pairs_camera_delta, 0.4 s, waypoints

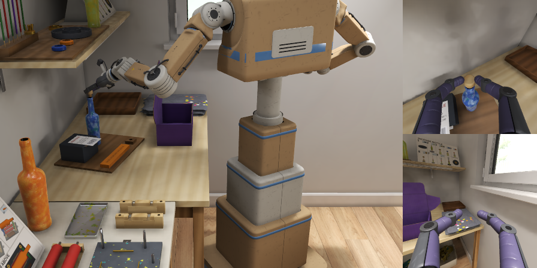R 301 -378 2200, -89 -19 40, 45 -36 82, 28, tips 0 -23 146, 0 22 147. L -471 -187 1867, -73 31 61, 50 -35 79, 18, tips 0 17 145, 0 -18 146. Base. Camera 833, -1 -92 -40

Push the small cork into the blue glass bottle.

R: position x=+0 y=+0 z=+0 thumb thumb_x=+0 thumb_y=+0 thumb_z=+0 index index_x=+0 index_y=+0 index_z=+0 | L: position x=-1 y=+13 z=+6 rotation rx=+0.1 ry=+0.0 rz=+0.0 grip=-15 thumb thumb_x=+0 thumb_y=-10 thumb_z=-4 index index_x=+0 index_y=+16 index_z=-6 | base forward=+0 left=+0 turn_left=+0.0
